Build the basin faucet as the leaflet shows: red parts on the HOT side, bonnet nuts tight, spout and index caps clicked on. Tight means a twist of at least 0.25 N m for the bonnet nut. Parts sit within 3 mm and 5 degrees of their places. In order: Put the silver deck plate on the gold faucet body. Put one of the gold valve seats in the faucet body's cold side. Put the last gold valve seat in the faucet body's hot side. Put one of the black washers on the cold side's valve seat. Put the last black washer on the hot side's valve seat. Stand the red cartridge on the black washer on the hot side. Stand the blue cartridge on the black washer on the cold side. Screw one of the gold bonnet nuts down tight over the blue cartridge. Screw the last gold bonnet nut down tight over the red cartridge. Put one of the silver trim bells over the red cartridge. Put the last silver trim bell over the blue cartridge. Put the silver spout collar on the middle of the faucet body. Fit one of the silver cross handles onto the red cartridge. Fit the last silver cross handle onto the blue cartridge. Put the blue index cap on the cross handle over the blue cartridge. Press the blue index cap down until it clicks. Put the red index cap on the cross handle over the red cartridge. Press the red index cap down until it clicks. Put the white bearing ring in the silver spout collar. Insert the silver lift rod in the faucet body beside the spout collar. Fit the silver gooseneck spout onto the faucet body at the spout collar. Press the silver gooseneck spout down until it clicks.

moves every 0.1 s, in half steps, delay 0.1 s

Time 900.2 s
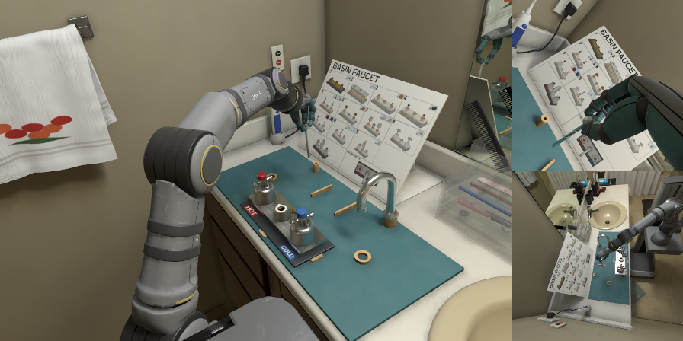C533 R519607460515597519561475576009t512527605i520548606m505549605e470565360

R444536360498516501500
R444542365498514501500
R452552385498512501500
R467560420
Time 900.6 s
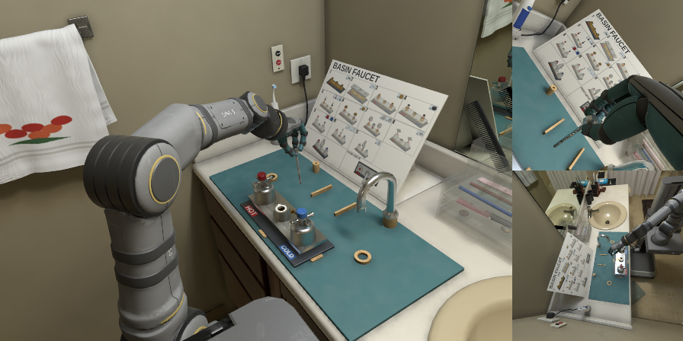C533 R511613439517597518567475570009t512527604i520548606m505549605e460557341

R481556456
R491538482
hold
hold
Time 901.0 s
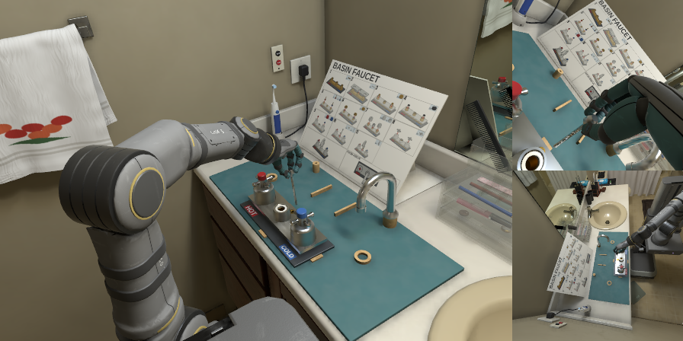C533 R508620431517597517569476569009t512527604i520548606m505549605e457556333

hold
hold
hold
R500500500500500504500
R500502500502500508500i499493497m500497499
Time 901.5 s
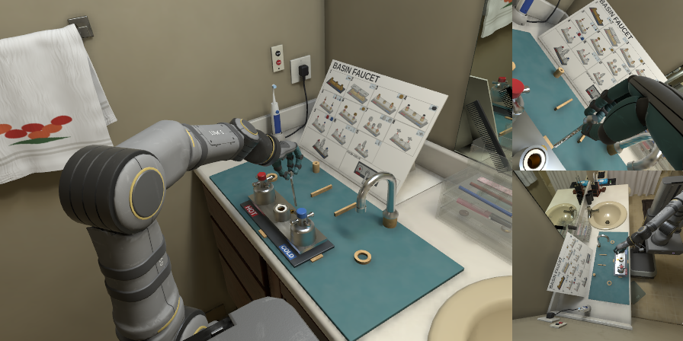C533 R508621431517597517569476569009t512527604i520548606m505549605e457556333

R500502500504500512500
R497500499505500513500
R497502499505500513500
R498506501
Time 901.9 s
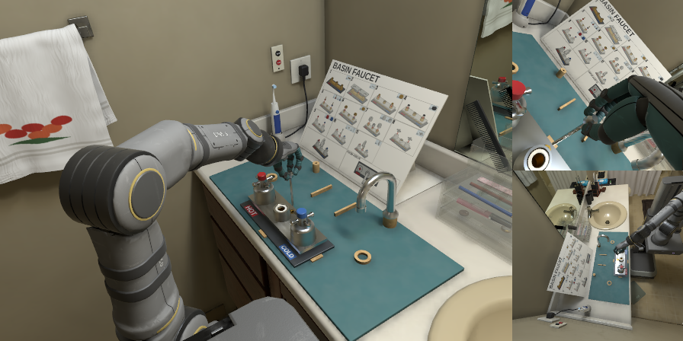C533 R507621430511598519570479568009t512527604i521547606m505549605e457556333

R500512500
R501514502
R500516500
R498516501
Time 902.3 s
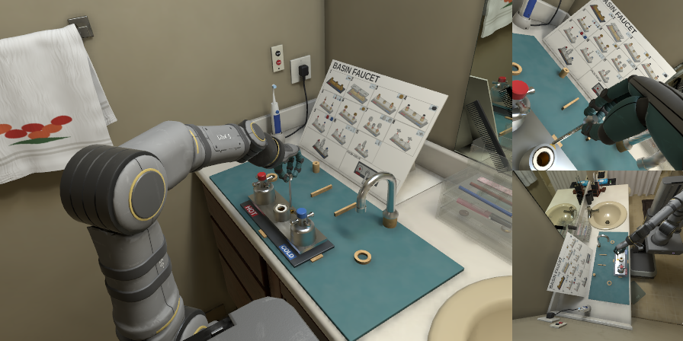C533 R507622430508598520571480568009t512527604i521547606m505549605e457556333

R498516501
R499516503
R501516502
R501516502
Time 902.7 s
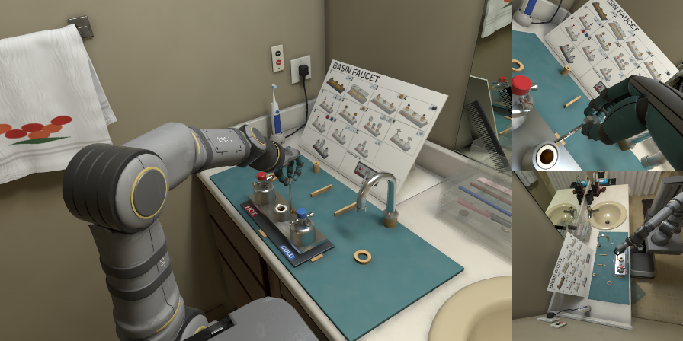C533 R507625430508598520571480568009t512527604i521547606m505549605e458556334

R500516500
R499500503
R499498503
Rt503508498m500496499
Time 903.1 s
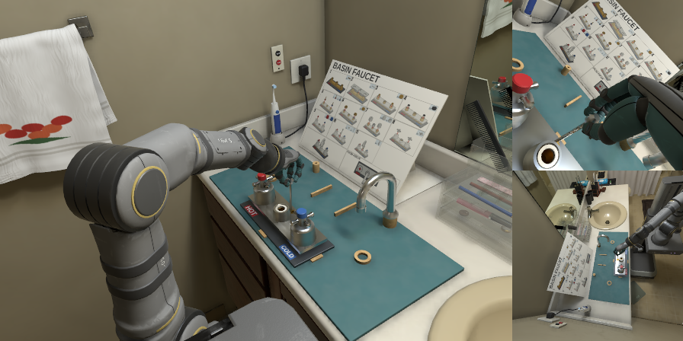C533 R507626430508598520570480568008t512528604i521547606m505550605e458556335

R501498502
hold
hold
hold
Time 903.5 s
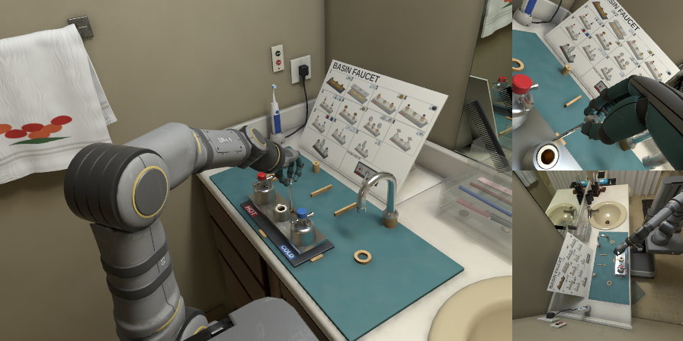C533 R507625430508598520571480568008t513527604i521547606m505549605e458556335

R500498500496502500500
R498498501487502500500
R499498503485500501500
R499500503
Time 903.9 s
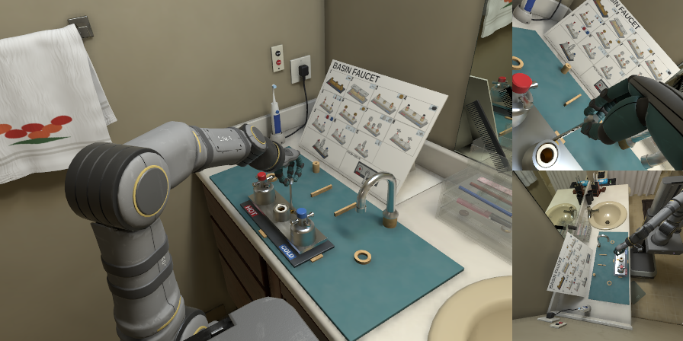C533 R507625430508598516571483568008t513527604i521547606m505549605e458556335

R498504501
R498508501
R498512501
R498516501
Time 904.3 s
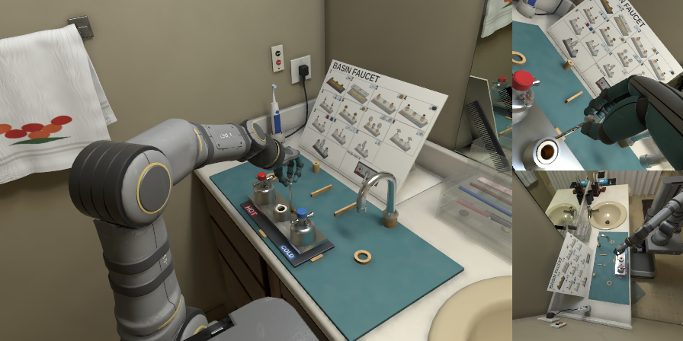C533 R507626430508599513571485569008t513527604i521547606m505549605e458556336

R500520500
R501498502
hold
Rt499506499
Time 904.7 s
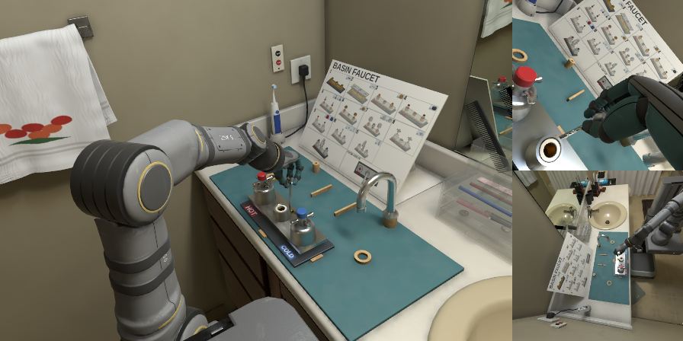C533 R507626430508599513571486569000t515533603i520542604m505547605e458556336

Rt499503499i499499500
Rt499503499m500498499
Ri499498500
R498500501499504498500
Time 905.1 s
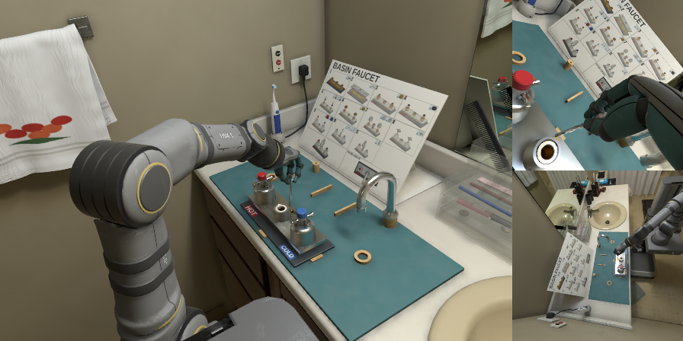C533 R507626430508599513571485569000t514533603i519543605m505547605e458556336

R498500501497512499500t500503499
R496502502495524498500t500504499
R497502504492534498500
R496502505491544496500m500497499
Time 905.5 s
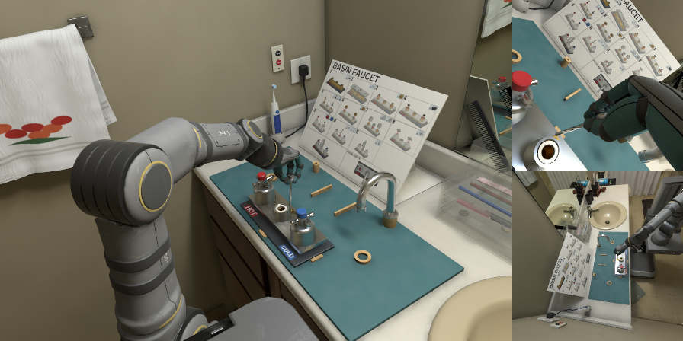C533 R507626430509599511575486564000t514533603i519542605m505547604e458556337

R497502506490548494500
R497504506490552494500i500497499
R499506507490552494500
R499506507490552494500
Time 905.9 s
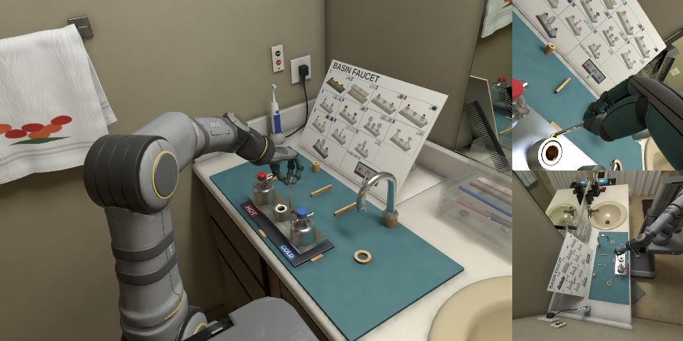C533 R507626431513599503589487544000t514533603i519542605m505547605e459557343

R499508507490548494500
R498506505491540496500
R499506503495528498500
Rt500505499
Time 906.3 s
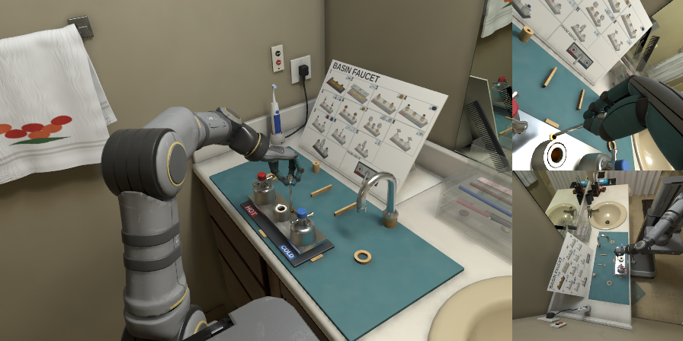C533 R507628431515599494597486522000t514533603i520542605m505547605e460560351

hold
hold
Rm500497499
Ri499497499
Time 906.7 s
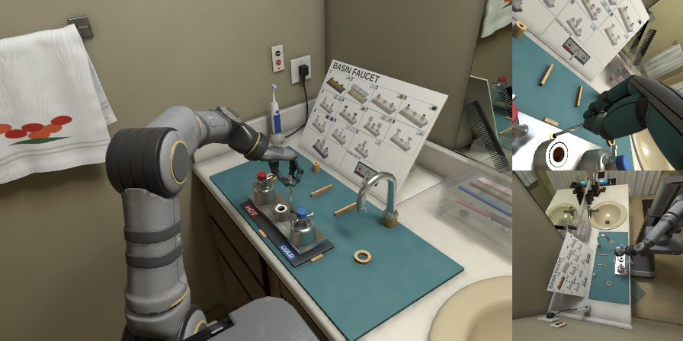C533 R507628431515599493598487517000t514534604i520542605m505547605e460561354

Rm500496499
R501502502497500499500
R502502504496500500500t500505498
R502504504t500506498
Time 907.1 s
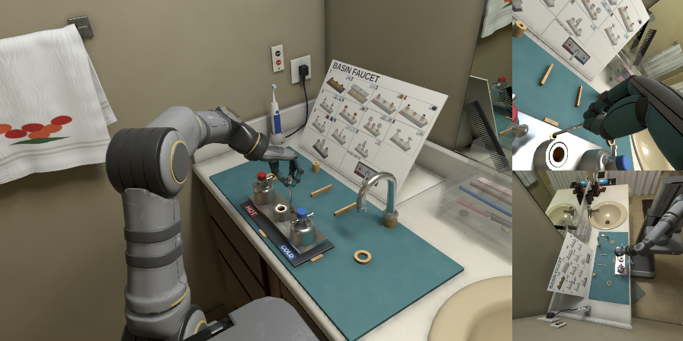C533 R507628431515599492598486517000t514534604i520542605m505546605e460561354

R501506502
hold
R500506500
hold
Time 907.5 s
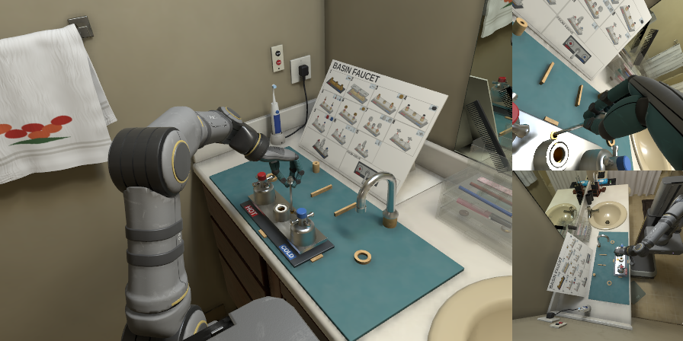C533 R507629431515598491598487518000t514534604i520542605m505546605e460561355

R498504501
R498504501
R498504501
R500506500
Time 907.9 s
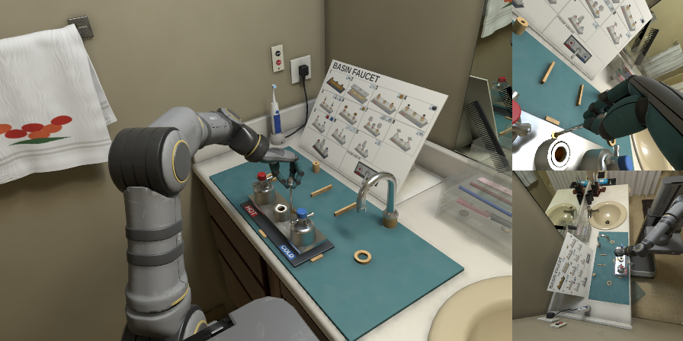C533 R507629431515598491598487518000t514534604i520542605m505546605e460561355

Rm500496498
R500504500
hold
hold
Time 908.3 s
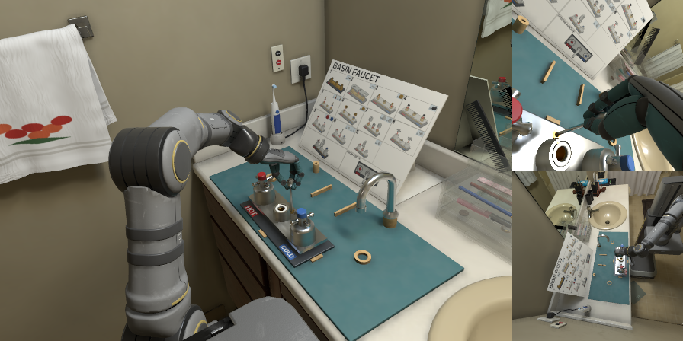C533 R507630431515598491598487518000t514534604i520542605m506546605e460561355

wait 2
R501504502
R501508502
R501512502
R498514501
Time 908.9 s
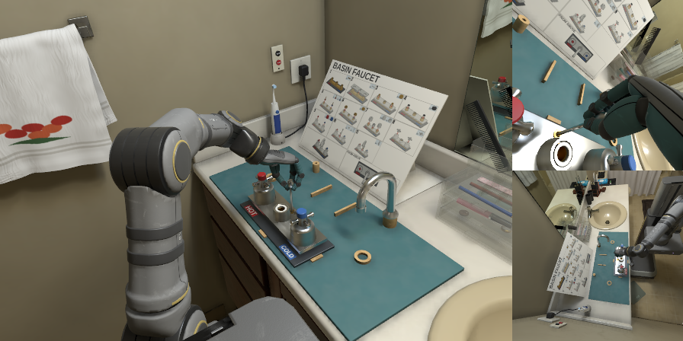C533 R507631431515598491598487518000t514534604i520542605m506546605e460562356

R498514501
R498514501
R501512502
R501512502
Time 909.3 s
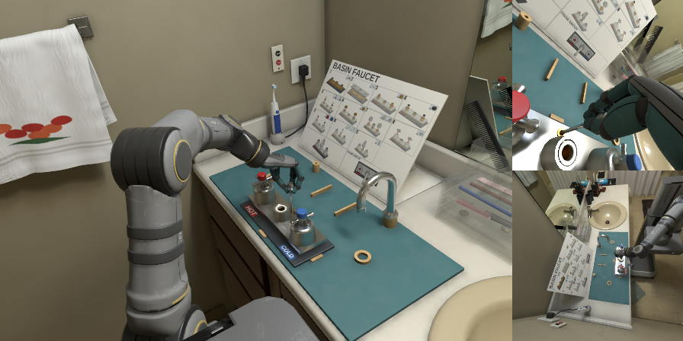C533 R507633431515598491598487518000t514534604i520542605m506546605e460562356

hold
R500506500
R500504500
hold
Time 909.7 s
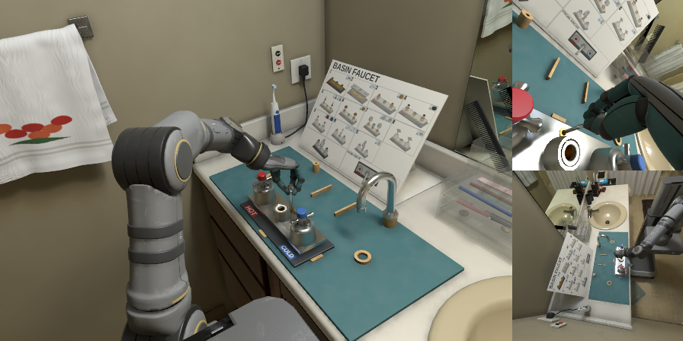C533 R507635431515598491598487518000t514534604i520542605m506546605e460562357

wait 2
Rt500503499i500498499m499497499
R498500501t500501500i500499500m500499500
Rt500499500i500501500m500501500
Rt500498500i500502500m500502500
Rt500498500i500503500m500503500
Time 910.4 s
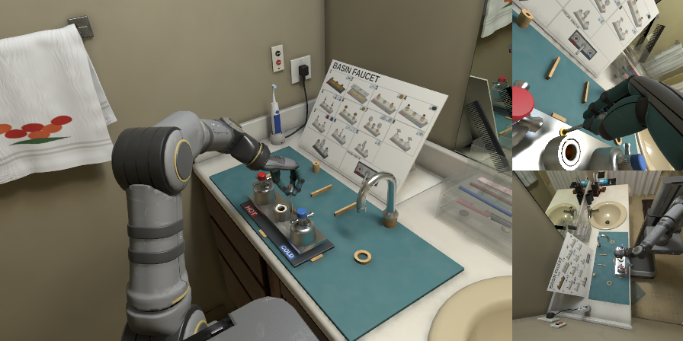C533 R507635431515598491598487518000t514533604i520542605m506547605e460562357

Rt500497500i500503500m500503500
Rt500491500i500511500m500508500
Rt499486501i500516501m500512500
Rt499487501i500516501m500512500
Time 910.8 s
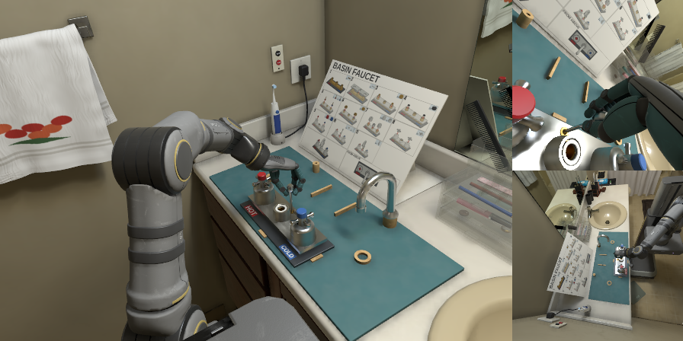C533 R507635431515598491598487518012t514527604i520549605m506553605e460562357

Ri500510500
hold
hold
hold
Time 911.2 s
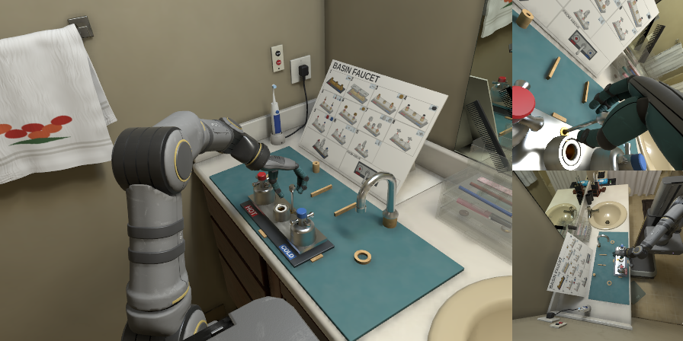C533 R507635431515598491598487518034t513516605i520562605m506563605e460562357

R502472499500484500500
R505446497497470499500
R512420493495448498500
R522408491492432498500
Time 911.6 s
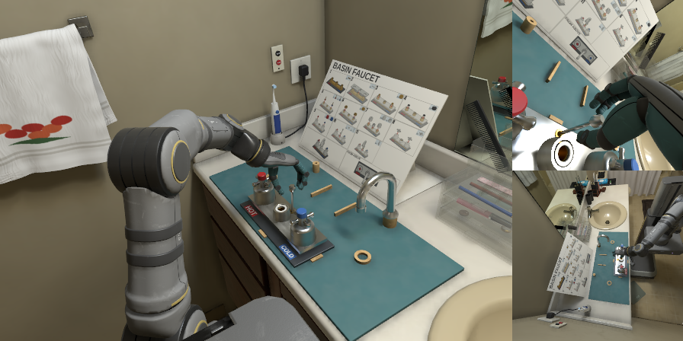C533 R507631431516598492596487526034t513516605i520563605m506563605e460561354

R534410487492420498500
R546420480492414498500
R557434474491412496500
R565446472491410496500
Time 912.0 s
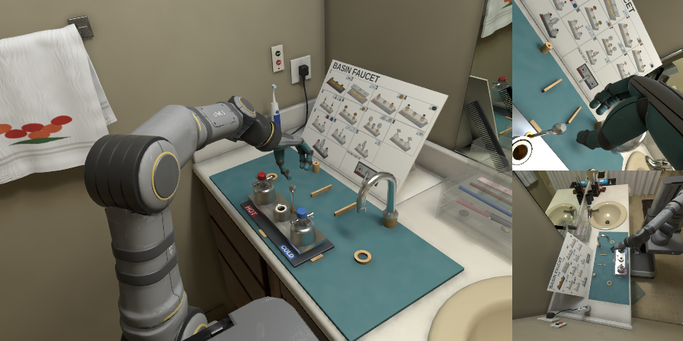C533 R512618429519598494577489563034t513516605i520563605m506563605e459557342

R570458470490410494500
R574468470492412493500
R578476468492412493500
R581484468493410495500
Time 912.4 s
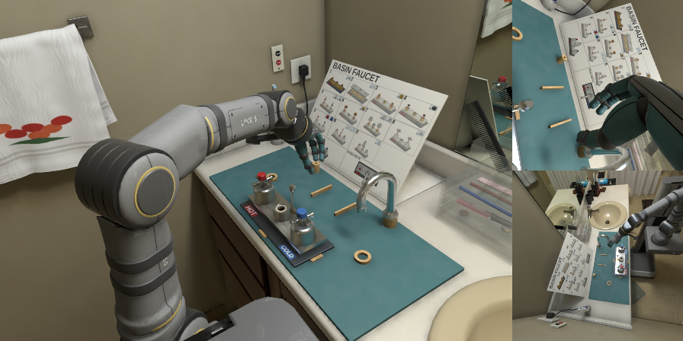C533 R523612424522598498541493591034t513516605i520563605m506563605e460556336

R583488469493408495500
R584490471495408496500
R588490469495408496500
R590490466495412496500
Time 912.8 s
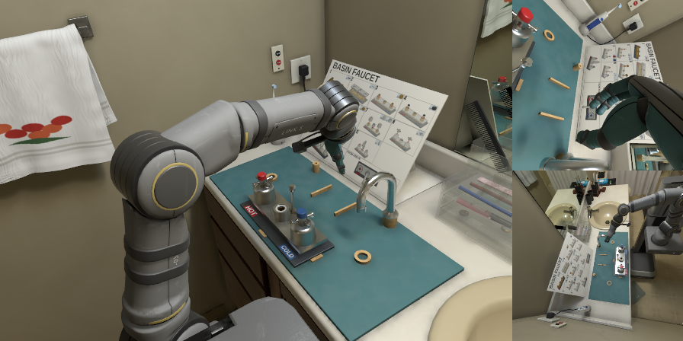C533 R536610419523597504495497600034t513516605i520563605m506563605e466558342

R588492465495422496500
R578496468495438496500
R553498476496458497500
hold
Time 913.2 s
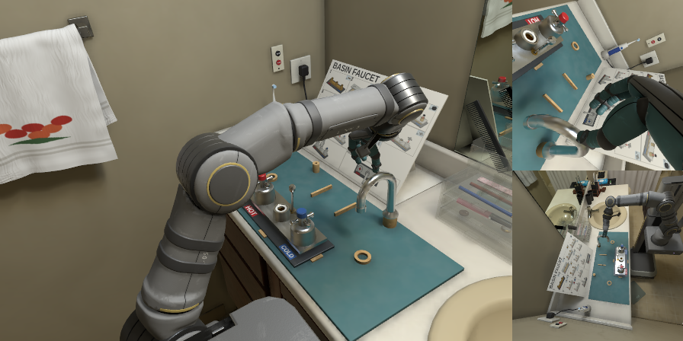C533 R549609414522597510457500590034t513516605i520563605m506563605e481565351

hold
hold
hold
hold
R498512501501502502500
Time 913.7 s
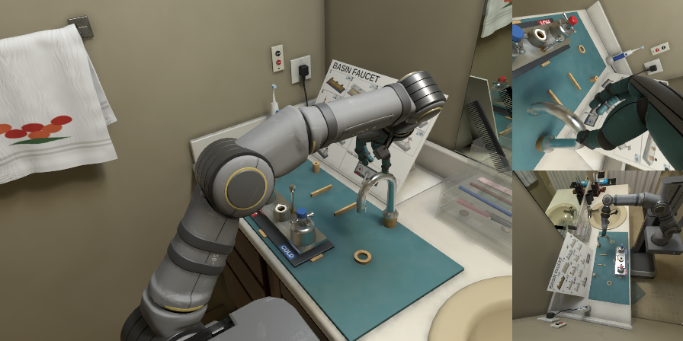C533 R551609413521597511451501587034t513516605i520563605m506563605e487569352

R497524499
R499536498
R499540498
R498534501
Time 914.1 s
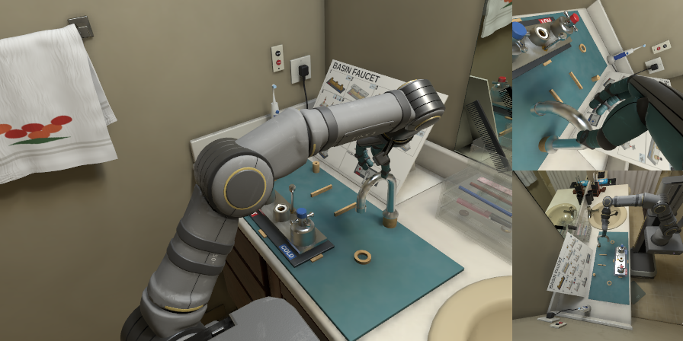C533 R551612412521597511452500587034t513516605i520563605m506563605e486568352

R498526501
R498516501
hold
hold
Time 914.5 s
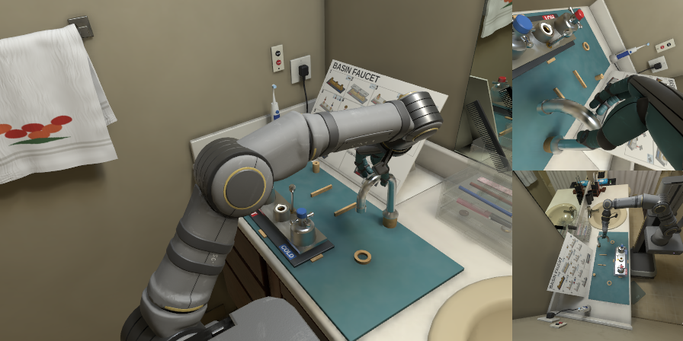C533 R551616412521597512452500587034t513516605i520563605m506563605e486568352

hold
hold
Rt500505500i500498500m500497500
Rt500507500i500495500m500495500
Rt500507500m500495500
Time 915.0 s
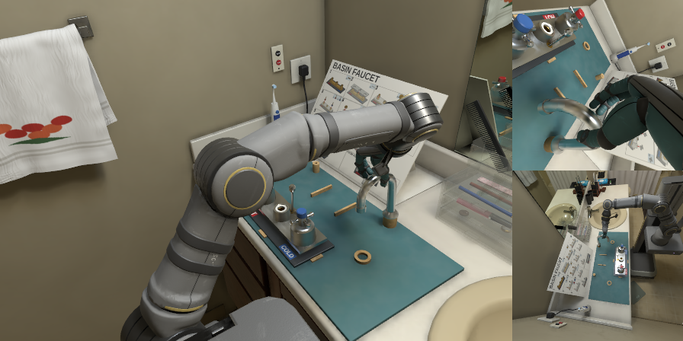C533 R551617412521597511452500588031t513518605i520562605m506561605e486568352

Rt500506500i500495500m500495500
Rt500505500i500495500m500495500
Rt500505500i500495500m500495500
Rt500506500i500495500m500495500
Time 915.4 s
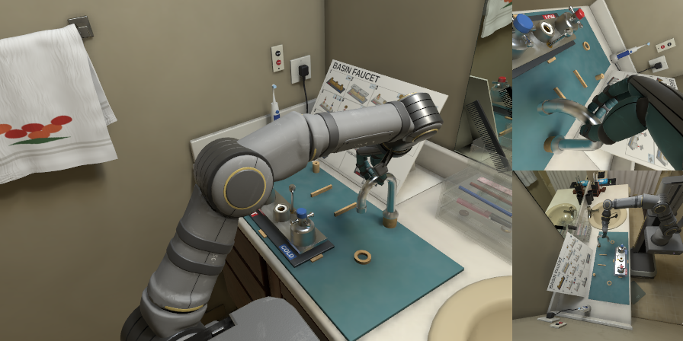C533 R551617412521597511452500588018t513525605i520555605m506555605e486568352

Rt500506498i500498499m500497499
Rt502518493i499493497m499493496
Rt503529486i498487495m499487493
R498496501t504531485i497485495m499485493
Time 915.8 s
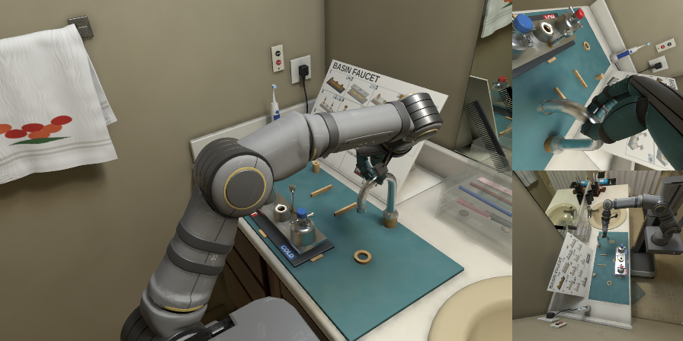C533 R551617412521597511452500588014t513528604i520554605m505554605e486568352

R498474501
R496446502
R490410503i498484494m499485493
R481386503498500501500
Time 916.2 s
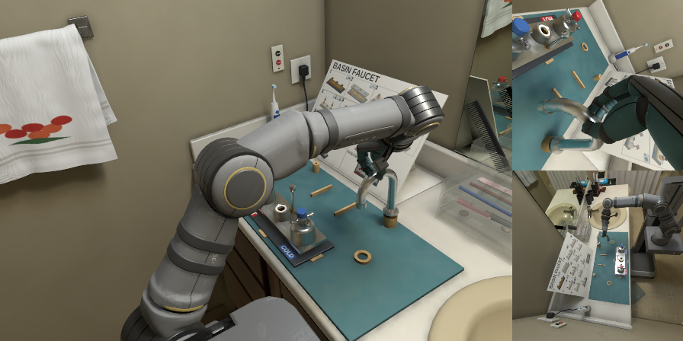C533 R551613412521597511452500588013t513529604i519554605m506554605e486568352

R458376506
R435378510
R407392513499500503500
R388408514
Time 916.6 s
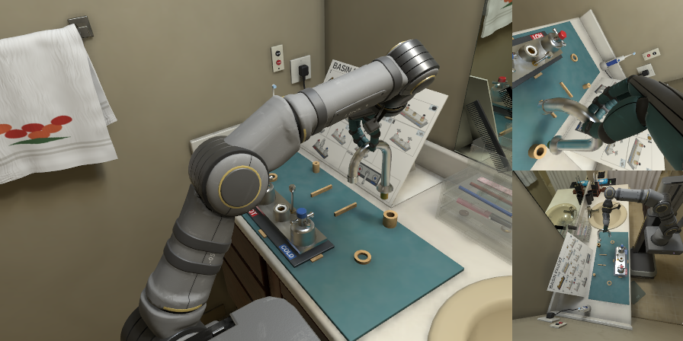C533 R545595413520597511452501588013t513529604i519554605m506553605e485567352

R371430517
R363448519499500503500
R356462520
R354472519499500503500
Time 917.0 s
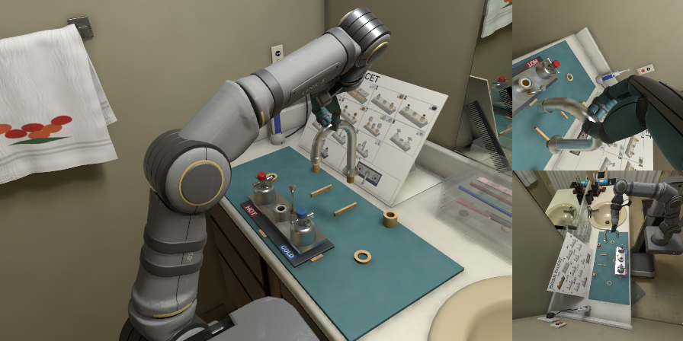C533 R526584416519598510452500588013t513529604i519554605m506553605e473561347

R352482520499500503500
R351492518499500503500
R356514520
R369536518499500503500
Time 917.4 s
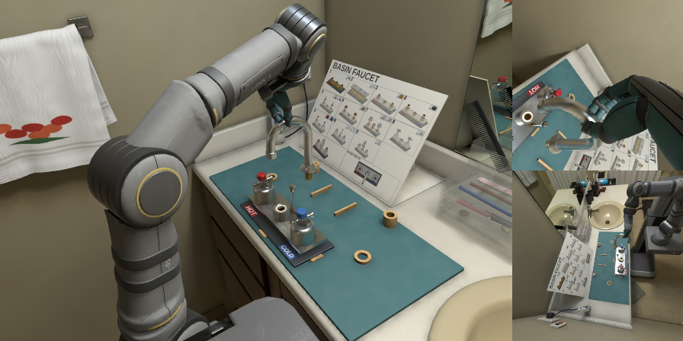C533 R504581419518598510452500588013t513529604i519554605m506553605e462557337

R405564512
R443584508
R475588504t503529486
R492580502
